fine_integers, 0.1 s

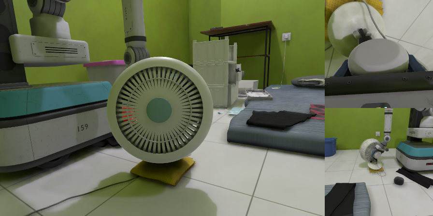R 73 -544 166, -12 -54 -83, 56 -73 39, 87. Camera -417 -866 309, 81 55 -19, 55 -83 -5
7324,-54418,16556,25021,7281,-3796,8726

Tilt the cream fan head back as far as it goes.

7650,-54046,15073,24760,7403,-4558,7765
